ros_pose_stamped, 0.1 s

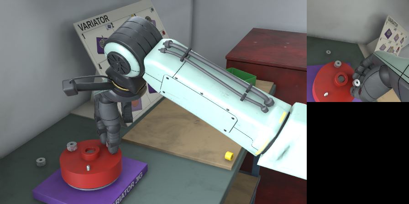R 611 -52 893, 0 1 -100, 72 -70 0, 18, tips 20 38 148, 31 75 149, 8 76 150, -13 49 71. Camera 237 451 1278, 44 -79 -43, -88 -48 0
pose: {position: {x: 0.6112, y: -0.0521, z: 0.8930}, orientation: {x: -0.921, y: -0.390, z: -0.003, w: 0.002}}
gripper: {position: 0.0181}
thumb: {thumb_x: 0.0205, thumb_y: 0.0384, thumb_z: 0.1480}
index: {index_x: 0.0312, index_y: 0.0753, index_z: 0.1490}
middle: {middle_x: 0.0078, middle_y: 0.0761, middle_z: 0.1498}
ring: {ring_x: -0.0134, ring_y: 0.0489, ring_z: 0.0712}

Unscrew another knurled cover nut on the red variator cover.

pose: {position: {x: 0.6129, y: -0.0512, z: 0.8939}, orientation: {x: -0.972, y: -0.236, z: 0.001, w: 0.001}}
gripper: {position: 0.0177}
thumb: {thumb_x: 0.0195, thumb_y: 0.0394, thumb_z: 0.1490}
index: {index_x: 0.0312, index_y: 0.0753, index_z: 0.1500}
middle: {middle_x: 0.0078, middle_y: 0.0731, middle_z: 0.1498}
ring: {ring_x: -0.0134, ring_y: 0.0489, ring_z: 0.0802}
